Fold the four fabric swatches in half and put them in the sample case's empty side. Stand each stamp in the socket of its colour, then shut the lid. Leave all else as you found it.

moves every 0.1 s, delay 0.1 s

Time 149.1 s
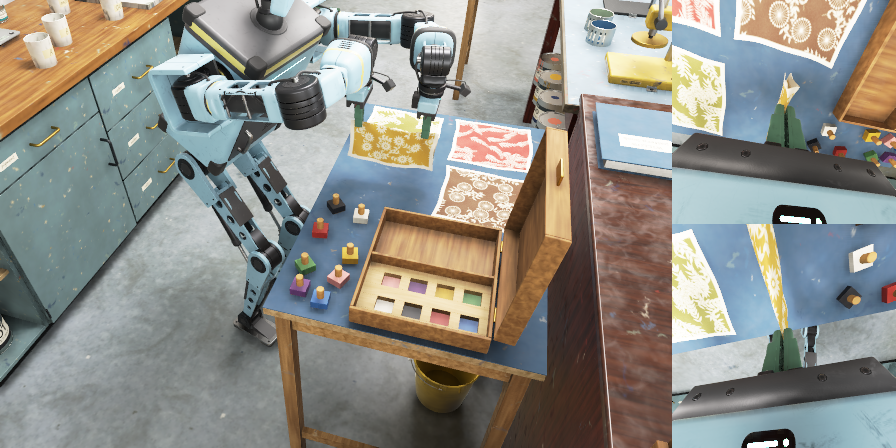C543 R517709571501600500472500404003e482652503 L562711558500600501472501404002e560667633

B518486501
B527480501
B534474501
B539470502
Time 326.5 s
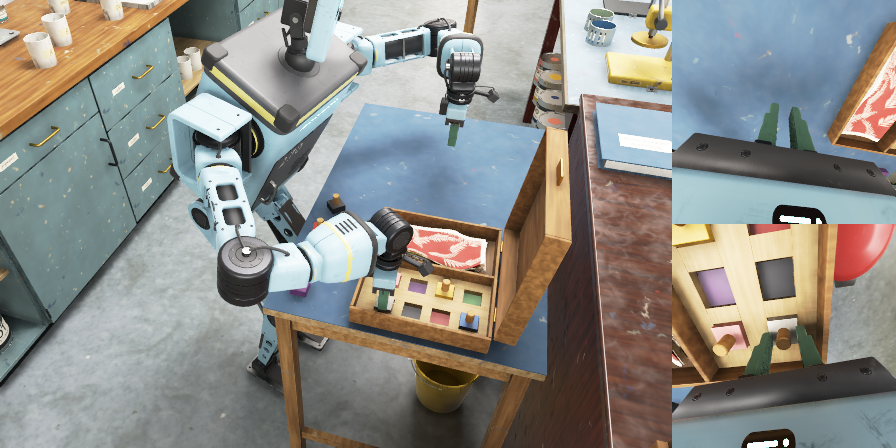C543 R528744443500600500481500402034e460680406 L580714555500600501473501404016e576672630

R500474500
R500473500
R500475500
R500480500
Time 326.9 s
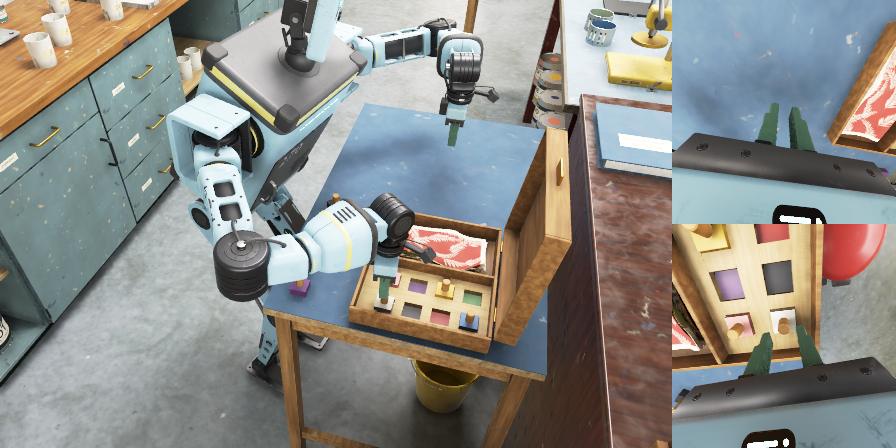C543 R528733443500600500481500402034e460676406 L580714555500600501473501404016e576672630

R500487500
R500494500
hold
hold
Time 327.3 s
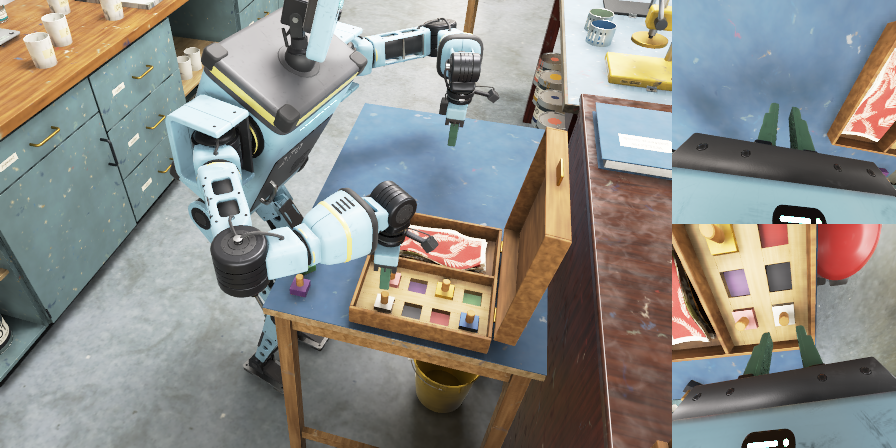C543 R527727443500600500481500402034e460674406 L580714555500600501473501404016e576672630

hold
B497497502
B492491505
B486484509
B480477513
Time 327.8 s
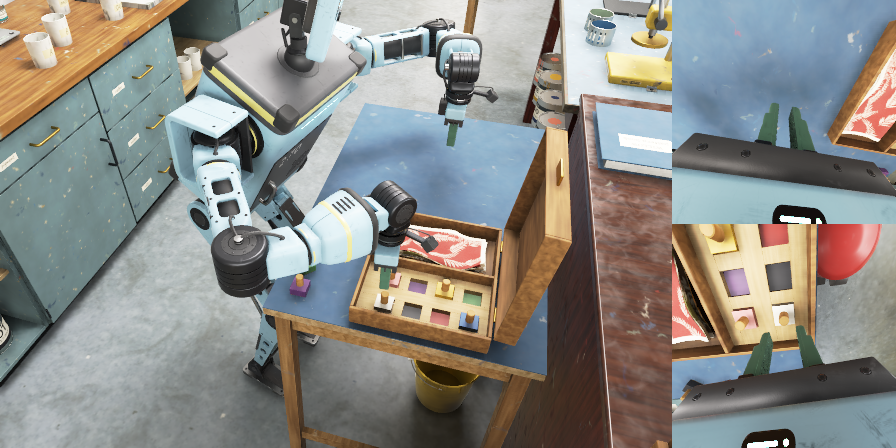C543 R527727443500600500482500402034e459674405 L578714556500600501473500404016e574672631

B475471516
B473468518
B472467519
B472467519
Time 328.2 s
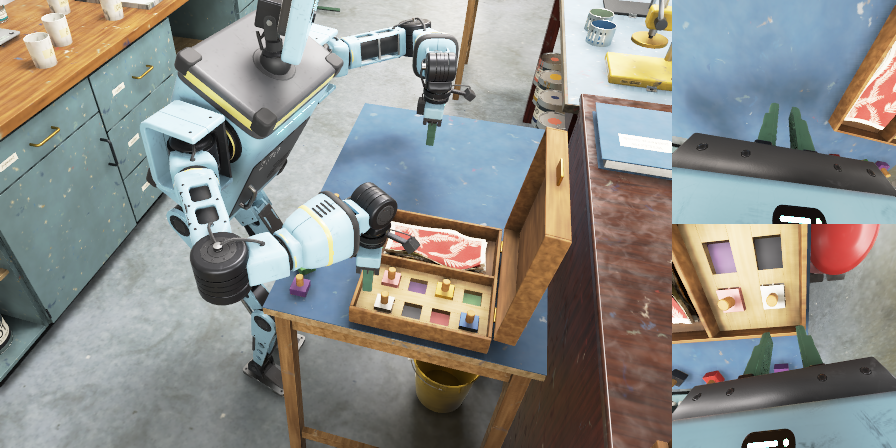C543 R516727441500600500487500401034e451674401 L562714556500600501478501403016e555672631

B474469518
B477473516
B481479513
B487485509
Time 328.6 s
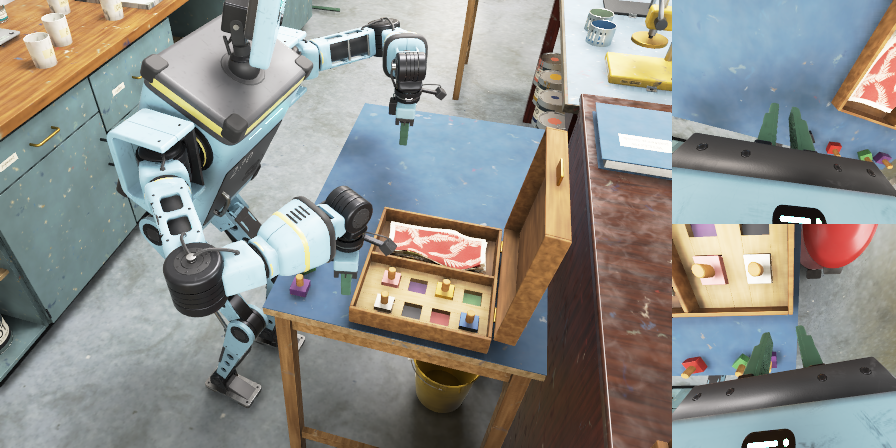C543 R504727438500600500493500400034e441674394 L543714556500600501483501401016e530672631

B494493504
hold
hold
hold
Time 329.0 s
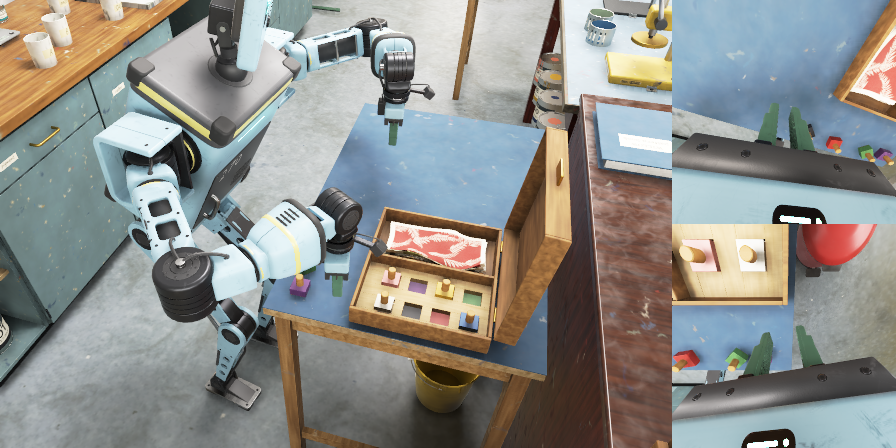C543 R502727438500600500494500400034e439674393 L539714556500600501485501401016e527672630

hold
hold
hold
hold
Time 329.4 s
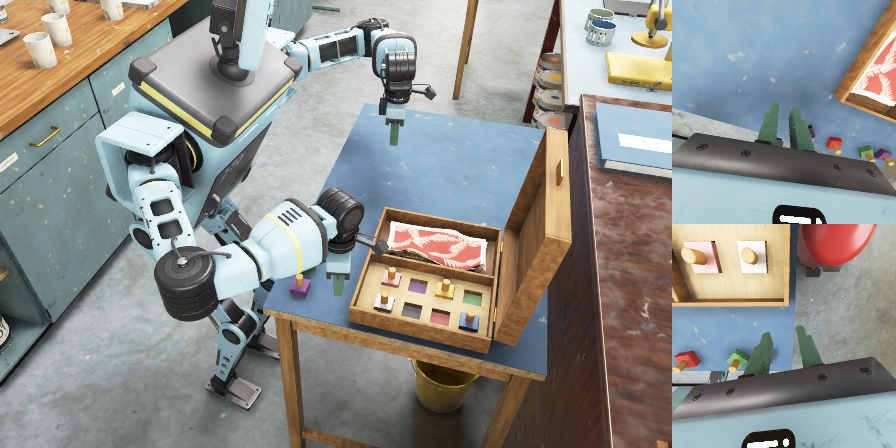C543 R502727438500600500494500400034e440674393 L540714556500600501485501401016e528672630

R493500506500502500500
R485499513500504500500
R477499520500506500500
R473500524500507500500
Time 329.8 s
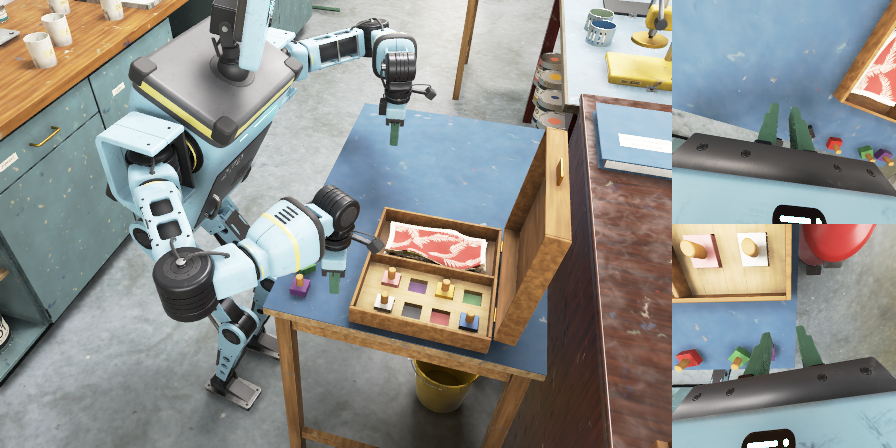C543 R499727441500600500491500400034e439674393 L540714556500600501485501401016e528672630

R471500526500508500500
R470501526500508501500
R471504524500507501500e501500500
R475509522501506500500
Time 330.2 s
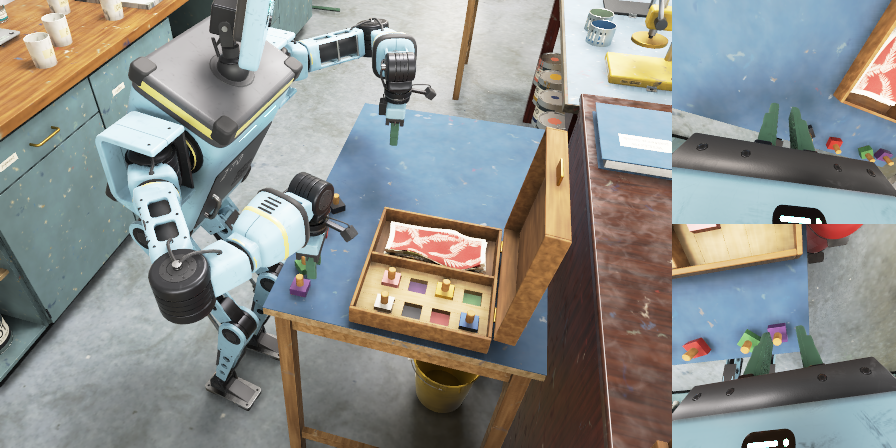C543 R486727451500600500479500402034e437675392 L540714556500600501485501401016e528672630

R484516515501504500500
R492523507
R498526502500501501500
R499526500
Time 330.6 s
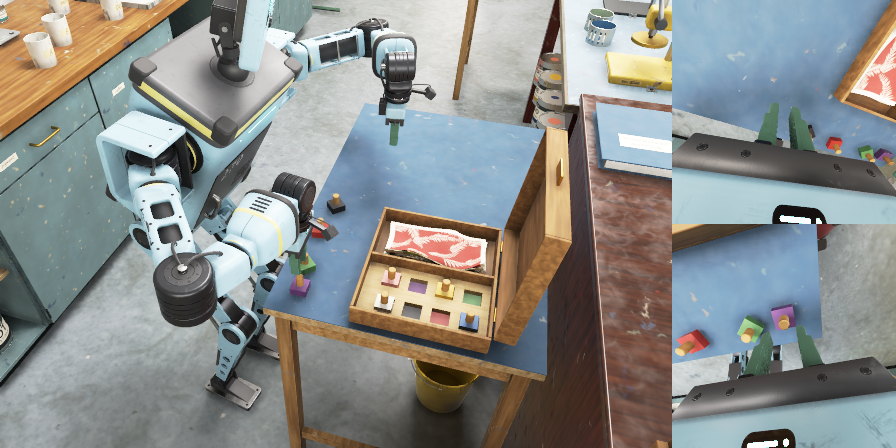C543 R479734458500600500473500404034e438678393 L540714556500600501485501401016e528672630

R500524500
R500522500
R500516500
R500511500
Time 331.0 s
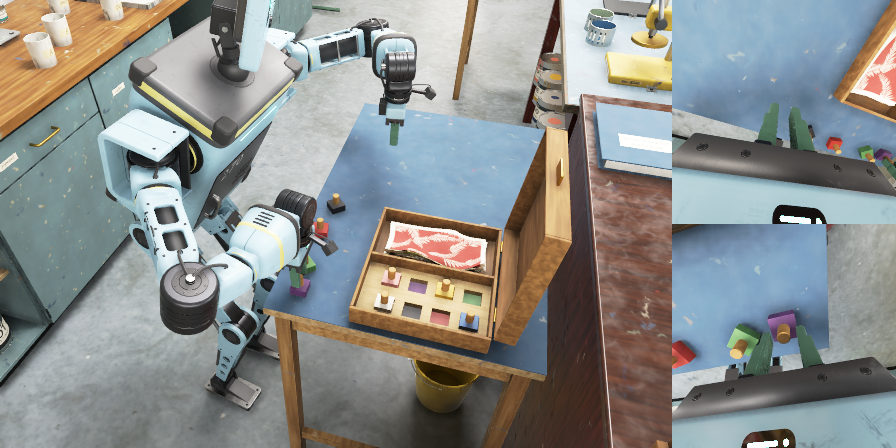C543 R479746458499600500473500404034e438685393 L540714556500600501485501401016e528672630

R500506500
hold
R500500500
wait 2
R500500500500500499494
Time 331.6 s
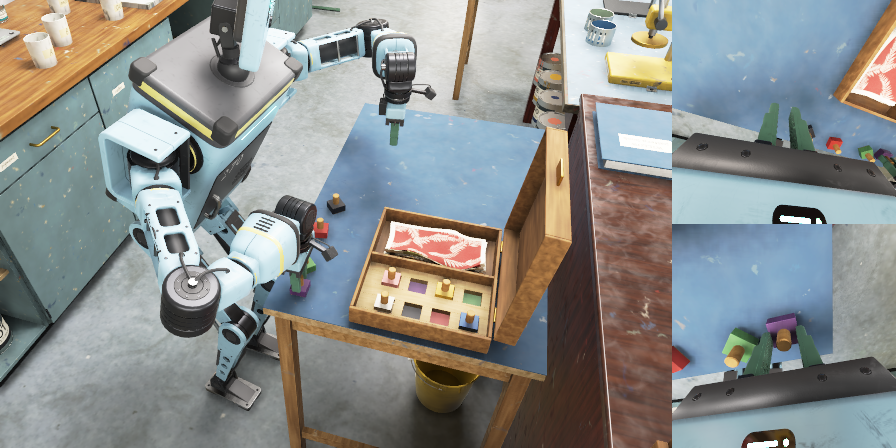C543 R479748458500600500473500404034e438685393 L540714556500600501485501401016e528672630

hold
R500500500500500500494
R500500500500500500494
hold
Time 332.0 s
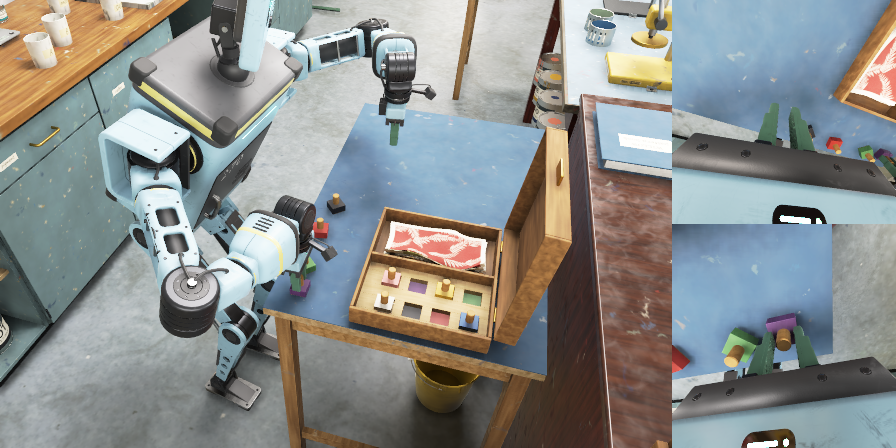C543 R479748458500600500473500404027e438685393 L540714556500600501485501401016e528672630

R500500500500500500494
hold
R500500500500500500494
hold
R500500500500500500494
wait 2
R500495500
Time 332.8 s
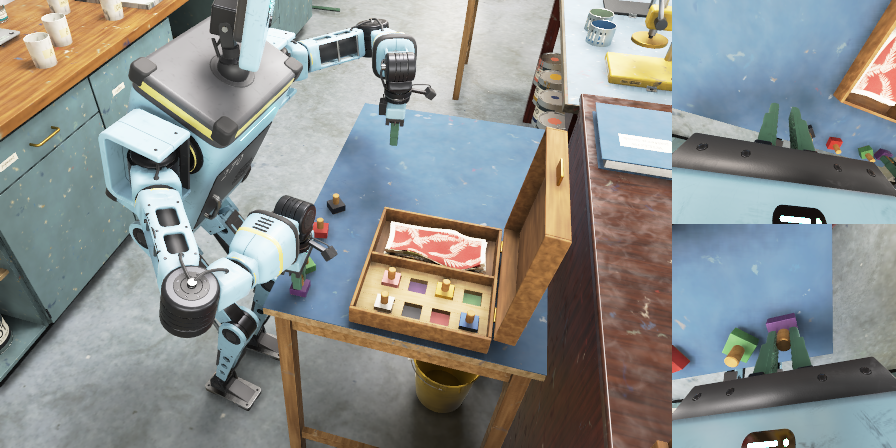C543 R479748458500600500473500404017e437685393 L540714556500600501485501401016e528672630

R500489500500500501500e502489499
R500482500e502487499
R500479500
R500478500
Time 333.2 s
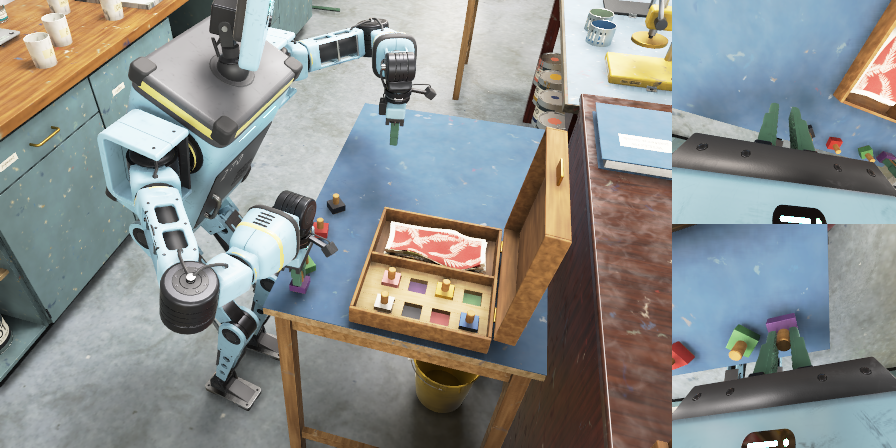C543 R479743458500600500473500404017e438682393 L540714556500600501485501401016e528672630

R500477500
R500477500
R502478500
R509480500
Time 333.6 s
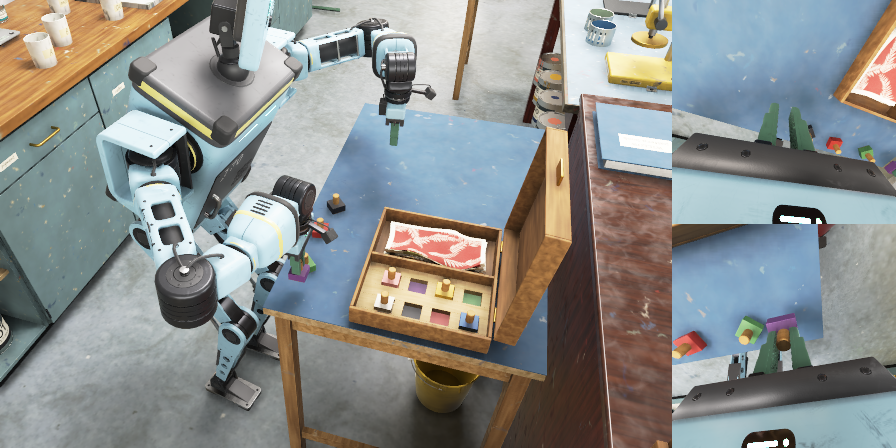C543 R479733458500600500473500404017e438677393 L540714556500600501485501401016e528672630

R517483500
R525490499
R532496499
R534499499e519496509
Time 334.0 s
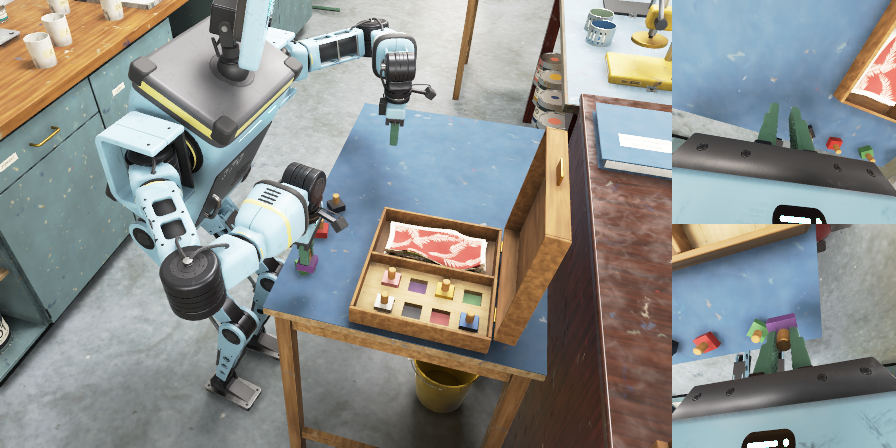C543 R486726458499600500473500404017e442674394 L540714556500600501485501401016e528672630

R534500499
R534500499
R534500499
R534500499500501499500
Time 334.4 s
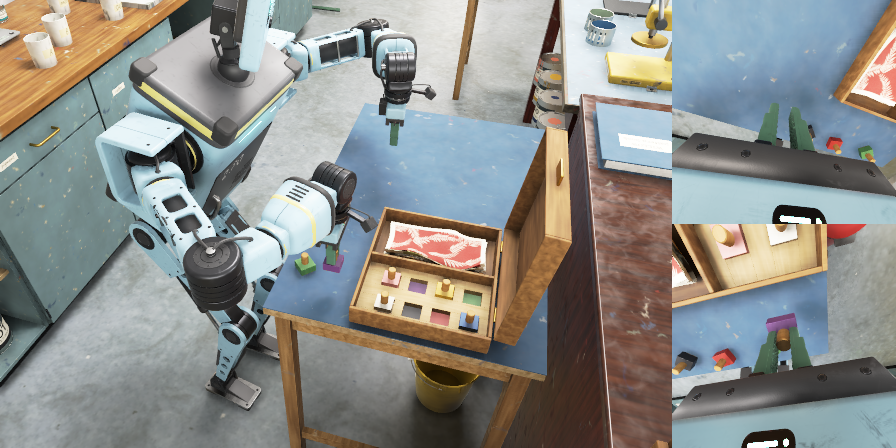C543 R500726458499600500473500404017e451673399 L540714556500600501485501401016e528672630

R534500499
R534500499
R534500499
R534500500
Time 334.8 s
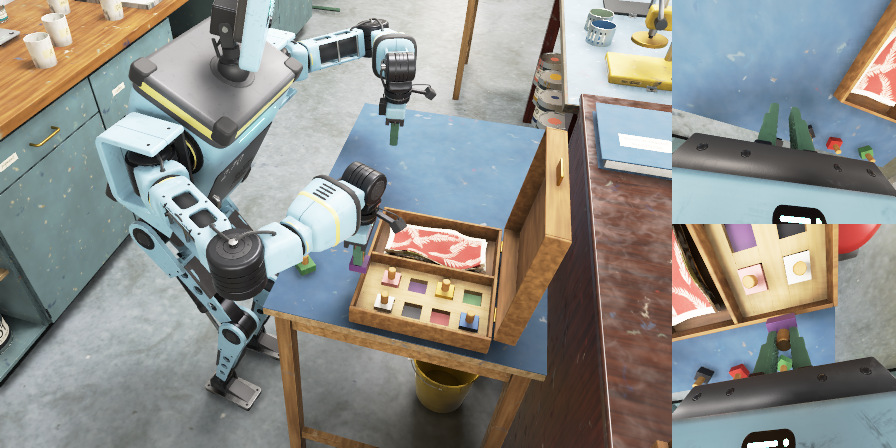C543 R515726457499600500472500404017e459674405 L540714556500600501485501401016e528672630

R535500500
R535500499
R534500499
R534500499499501499500
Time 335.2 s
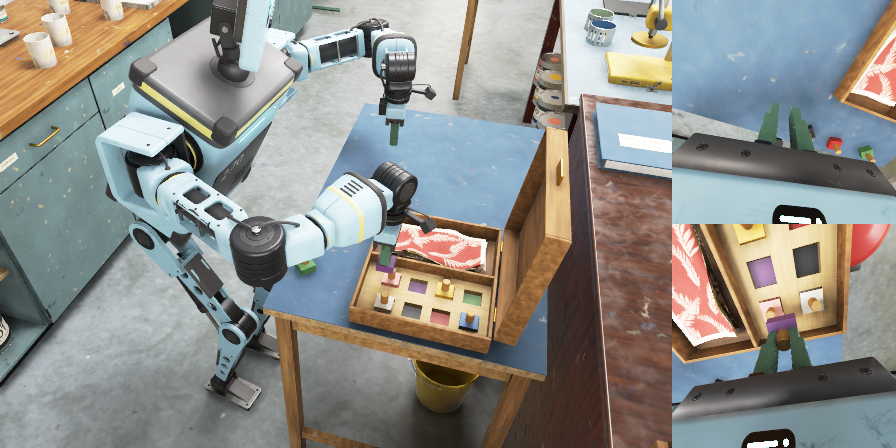C543 R531726457499600501472500404017e468674413 L540714556500600501485501401016e528672630

R533501499
R530506499
R525513499
R515518499
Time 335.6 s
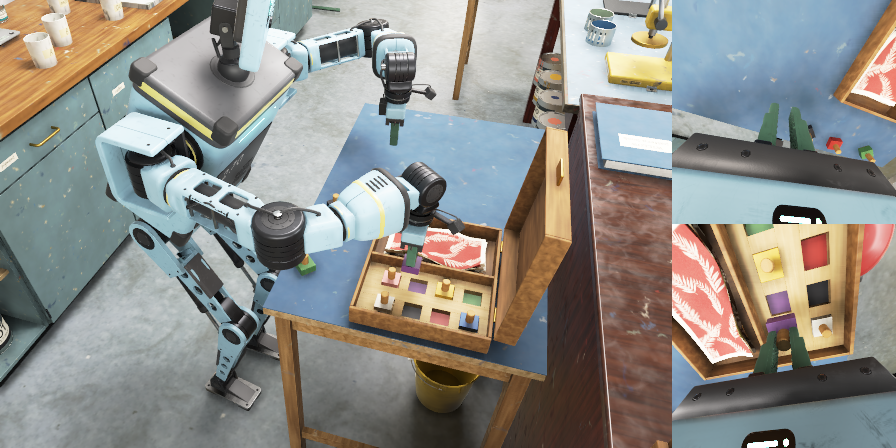C543 R545727457499600500471500404017e476674423 L540714556500600501485501401016e528672630

R505521500
R500521500
R500519500
R500514500
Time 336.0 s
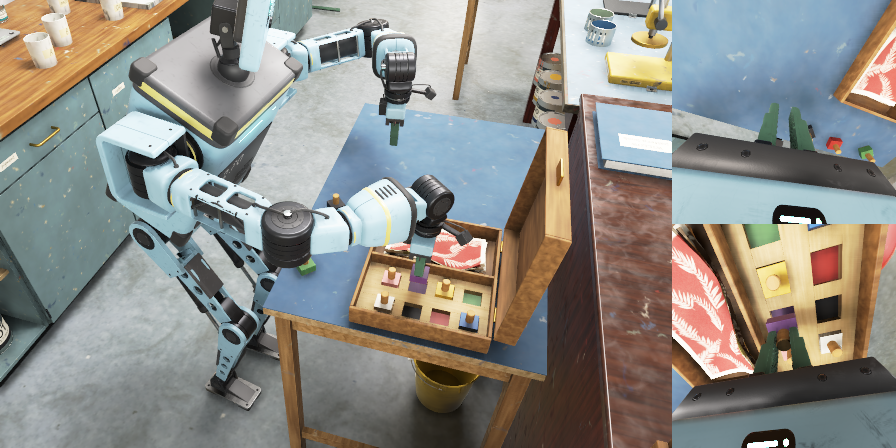C543 R549737457500600500471500404017e478679427 L540714556500600501485501401016e528672630

R500510500
R500505500
hold
hold
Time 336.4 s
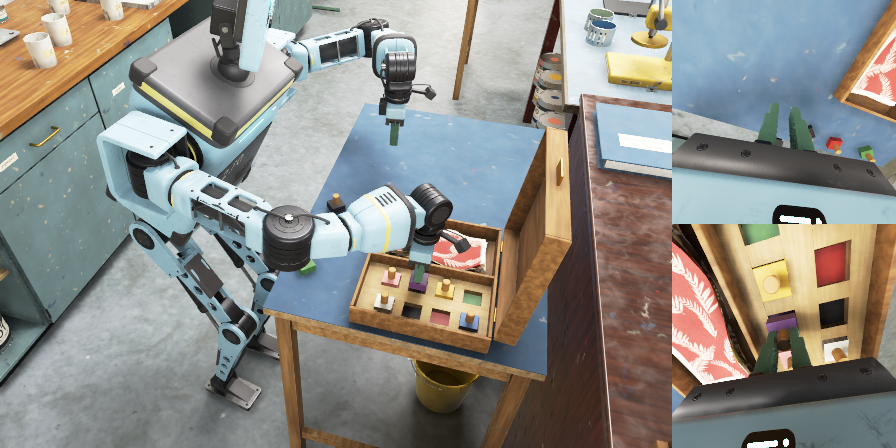C543 R549740457500600500471500404017e478681427 L540714556500600501485501401016e528672630

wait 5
R500501499
R499502499
R499503499
R500503500
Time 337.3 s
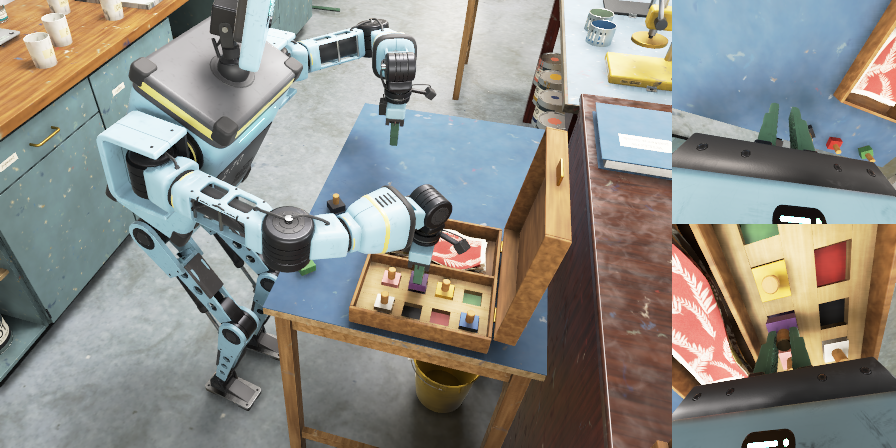C543 R548741457500600500471500404017e478681427 L540714556500600501485501401016e528672630

R500503500
R500503501
R500503500
R500503500
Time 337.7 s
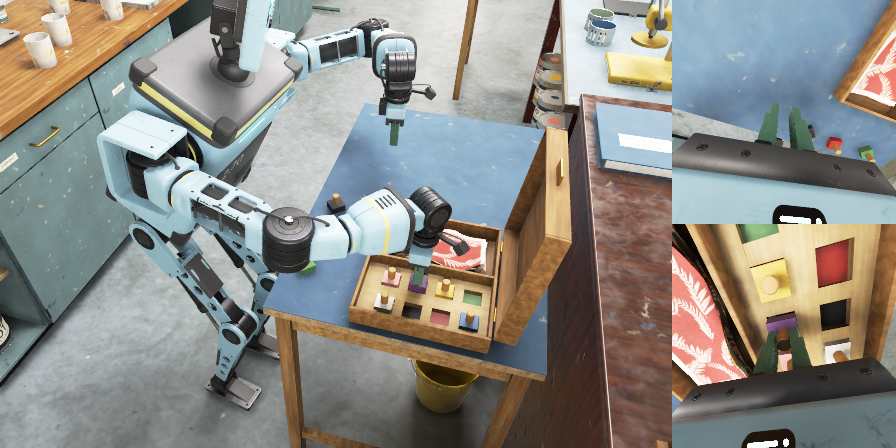C543 R548742457500600500471500404017e478682427 L540714556500600501485501401016e528672630

R500502500
R500502500
R500503500
R500503500
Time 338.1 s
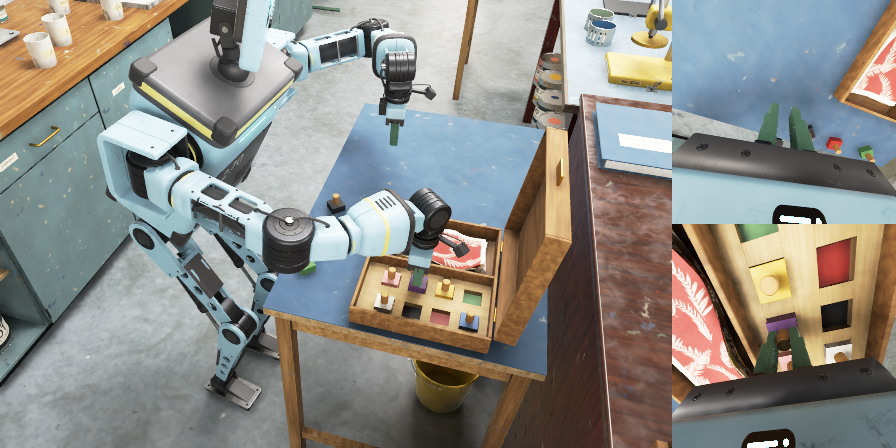C543 R548743457500600500471500404017e478682427 L540714556500600501485501401016e528672630

R500503500
R500503500
R500503500
R500503500
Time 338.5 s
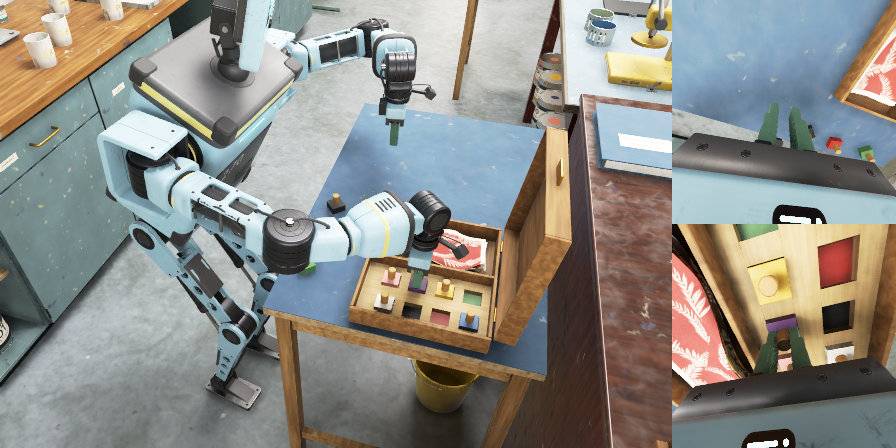C543 R548745457500600500471500404017e478683427 L540714556500600501485501401016e528672630

R500503500
R500503500
R500500500
hold
hold
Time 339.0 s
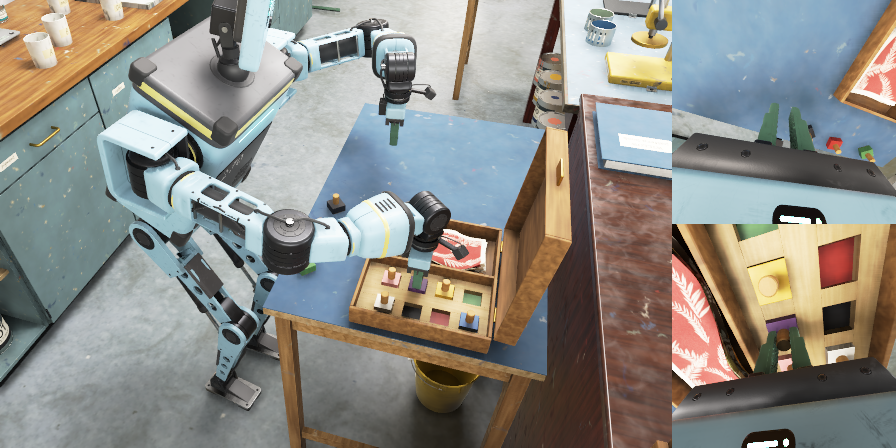C543 R548745457500600500471500404017e478683427 L540714556500600501485501401016e528672630

hold
hold
hold
R500500500500500500517
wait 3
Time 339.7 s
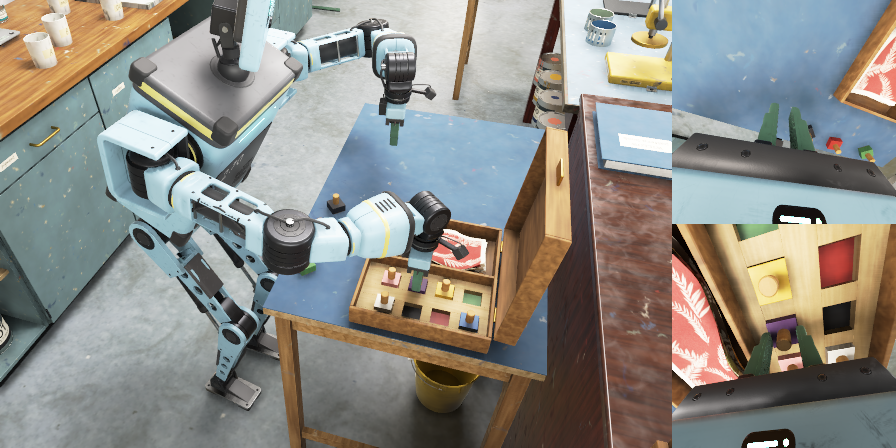C543 R548745457500600500471500404034e478683427 L540714556500600501485501401016e528672630

hold
R500495500
R500488500
R500481500
R500477500
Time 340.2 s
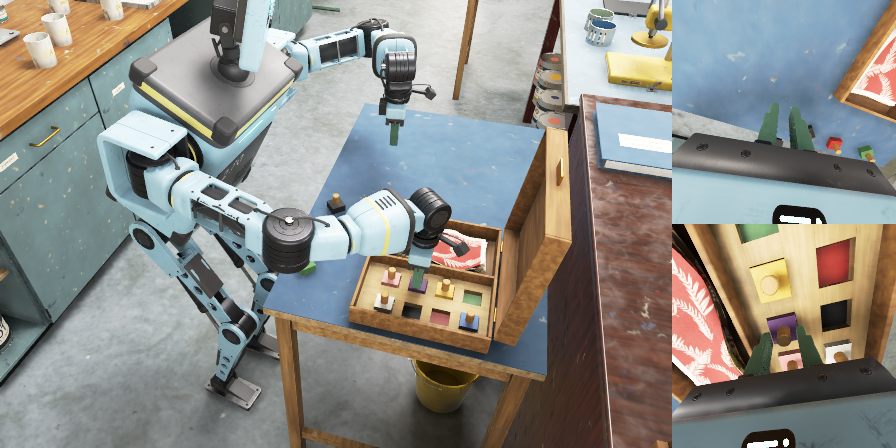C543 R548742457500600500471500404034e478682427 L540714556500600501485501401016e528672630

R499475502
R496475504
R488481511501499500500
R479488518501498500500
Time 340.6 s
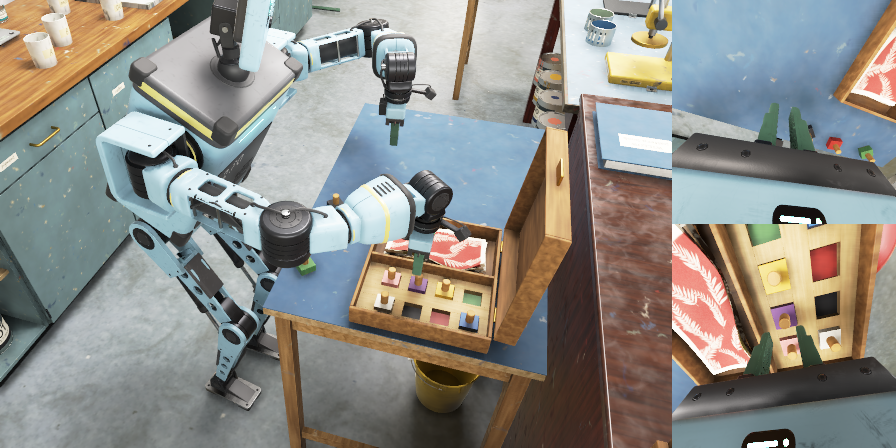C543 R547731458500600500471500404034e477677426 L540714556500600501485501401016e528672630

R474494522500497500500
R472497525500497500500
R471500526500497501500
R471500526500497501500
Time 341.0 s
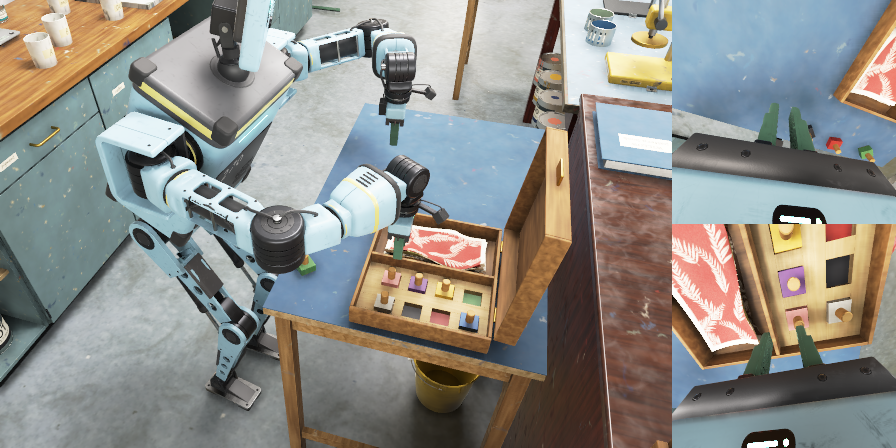C543 R536729468501600500475500403034e474676421 L540714556500600501485501401016e528672630

R471500525500497501500
R471500525500497500500
R472500526501497500500
R472500526501498501500
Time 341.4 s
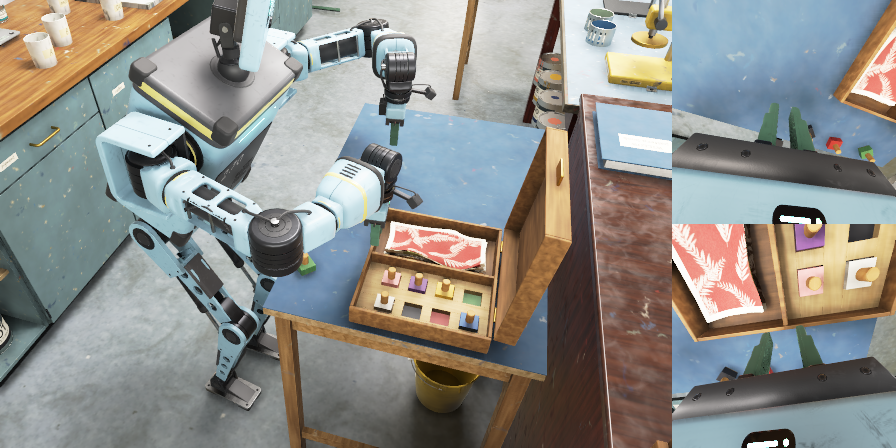C543 R523729479501600500480500402034e473676420 L540714556500600501485501401016e528672630

R471500526500498501500
R471500526500497500500
R471500525500497500500
R472500525500497501500
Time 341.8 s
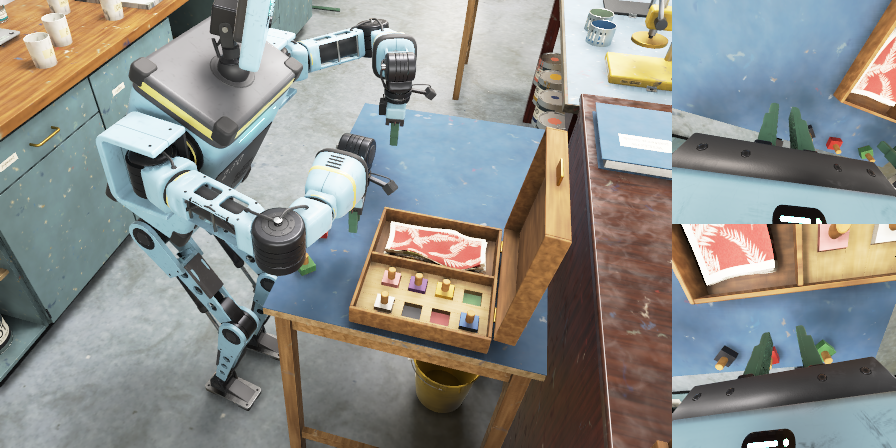C543 R510729490501600500483500401034e474677421 L540714556500600501485501401016e528672630

R472500526500497501500e508498512
R471500526500497500500
R472502525501497500500
R473506523501497501500
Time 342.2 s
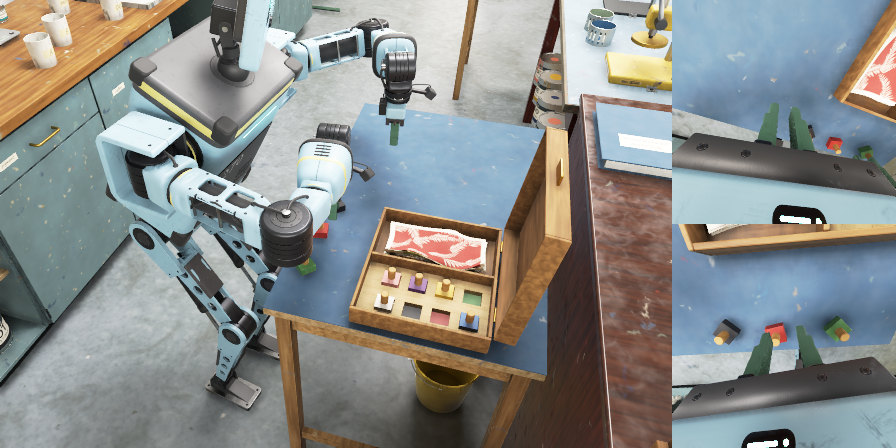C543 R498729501501600500488500401034e478677426 L540714556500600501485501401016e528672630

R480513517
R488520510500499500500
R495524504
R499525501
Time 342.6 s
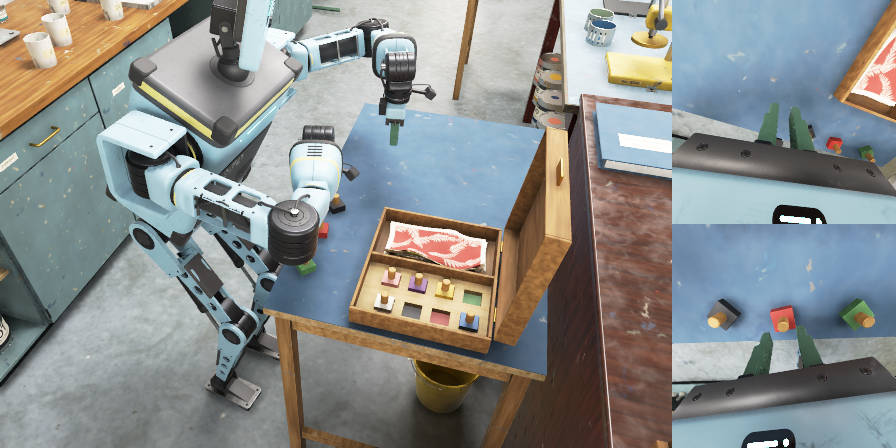C543 R490735508500600500490500400034e480681431 L540714556500600501485501401016e528672630

R500523500
R500521500
R500517500
R500512500
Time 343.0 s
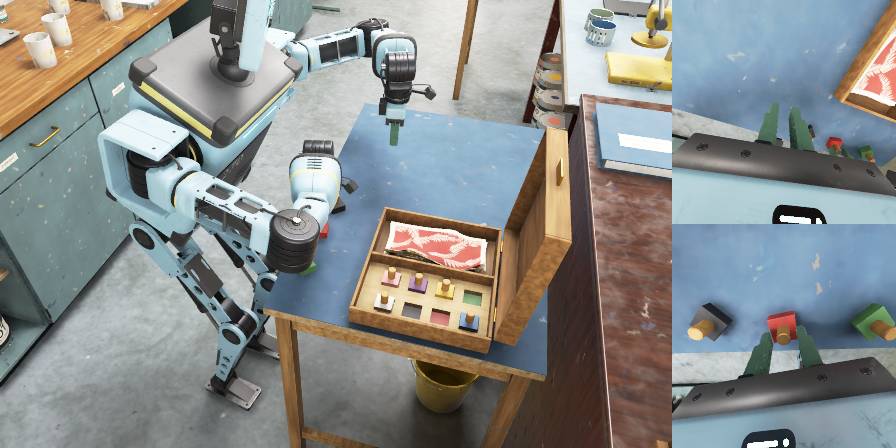C543 R490745508500600500490500400034e479686431 L540714556500600501485501401016e528672630

R500506500
hold
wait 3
R500500500500500500494
hold
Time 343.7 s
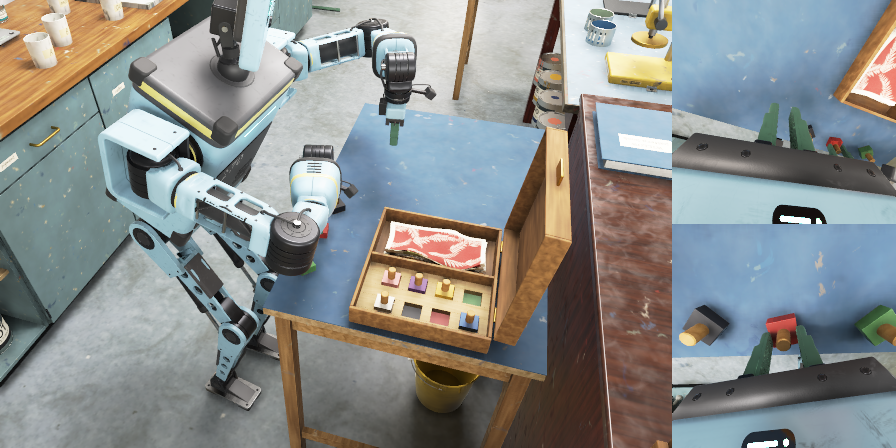C543 R490748508500600500490500400034e479688432 L540714556500600501485501401016e528672630

R500500500500500500494
hold
R500500500500500500494
hold
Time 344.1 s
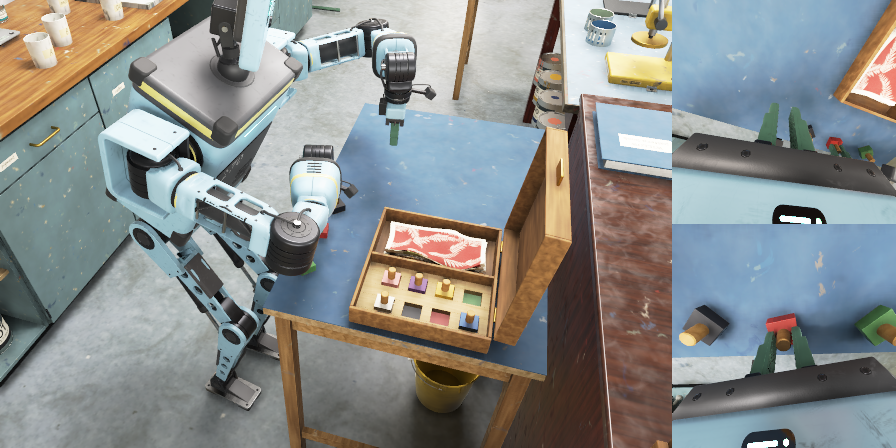C543 R490748508500600500490500400023e479688432 L540714556500600501485501401016e528672630

R500500500500500500494
hold
R500500500500500500494
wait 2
R500494500
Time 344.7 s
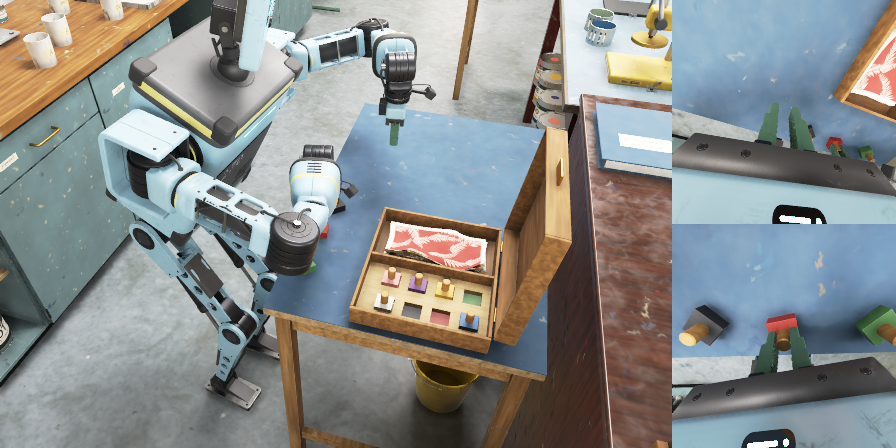C543 R490748508500600500490500400017e479688432 L540714556500600501485501401016e528672630

R500488500
R500483500
R500480500
R500477500
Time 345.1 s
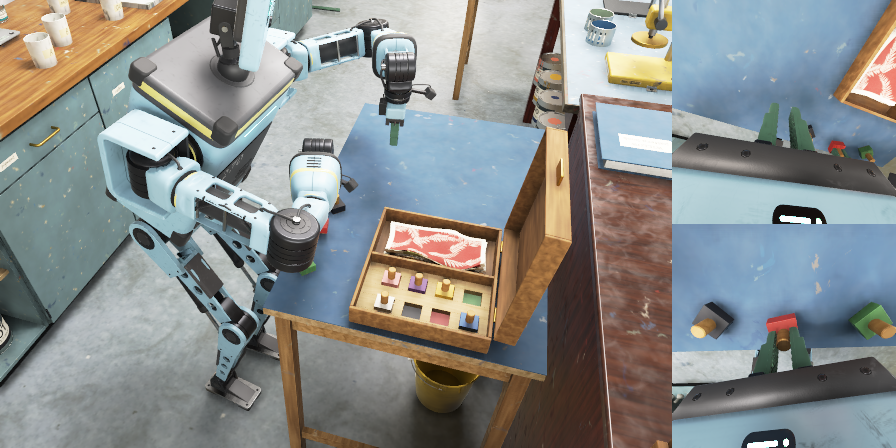C543 R490742508500600500490500400017e479686431 L540714556500600501485501401016e528672630

R500477500
R501478500
R502478499
R506480493
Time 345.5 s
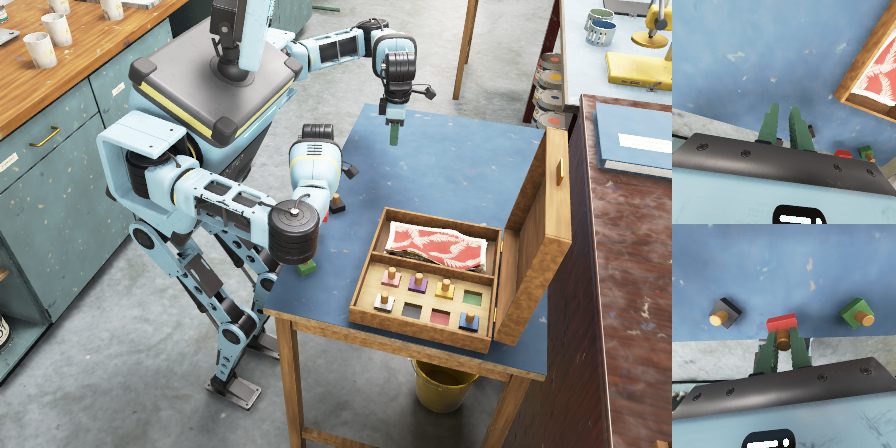C543 R490732508500600500490501400017e480680431 L540714556500600501485501401016e528672630

R512483487499501500500
R518490481499502500500
R522496476500502500500
R523499474500502500500
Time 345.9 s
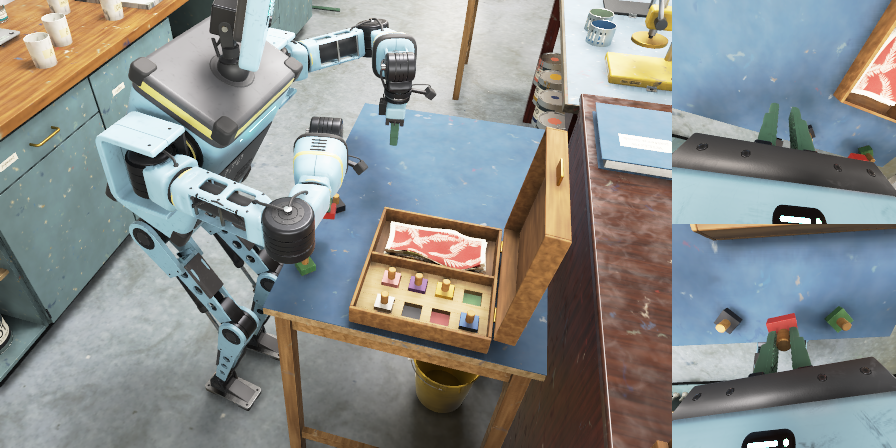C543 R496726501500600500489500401017e479676428 L540714556500600501485501401016e528672630

R523500475500502500500
R523500475500502500500
R523500475
R523500475500502499500e493496490
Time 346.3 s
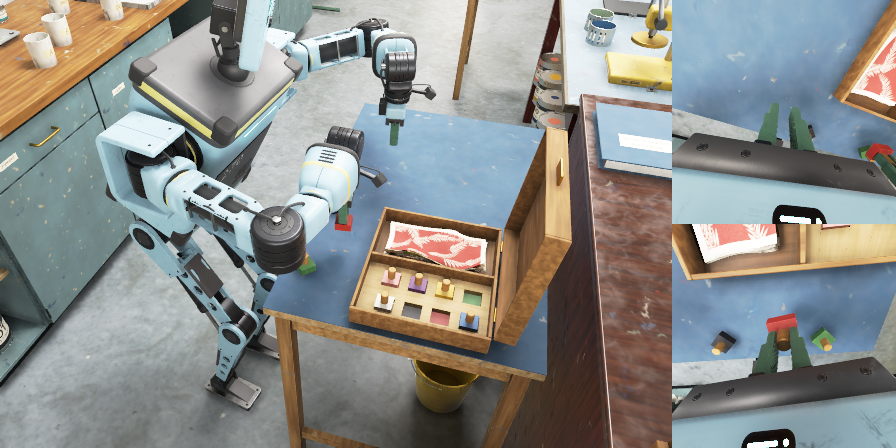C543 R506726490499600500486500401017e474676421 L540714556500600501485501401016e528672630

R523500474
R523500474499502500500
R523500475499502500500
R523500475500502500500
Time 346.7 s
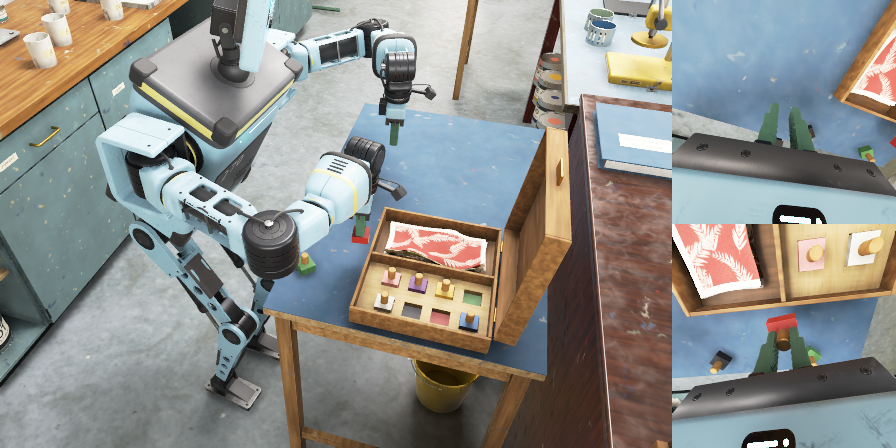C543 R517726479500600500483500401017e472675417 L540714556500600501485501401016e528672630

R523500475500502500500
R523500475500502500500
R523500475500502499500
R523500474500502499500
